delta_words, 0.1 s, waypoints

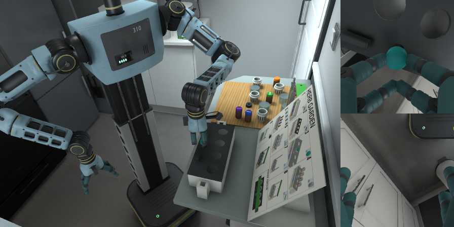R -399 767 569, 0 100 0, 82 0 58, 112, tips 19 -66 131, 19 66 131, -19 66 131, -19 -66 131. L 20 651 625, 0 100 1, 2 1 -100, 19, tips 18 16 129, 19 -19 131, -19 -5 126, -19 4 126. Base. Camera 761, -9 62 78, 99 14 0

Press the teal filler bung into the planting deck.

R right 0 tipaway 0i500500500m500500500 L right 1 down 2 tipaway 0 close 15t500469483i500549460m500532473r500468473 B500500500
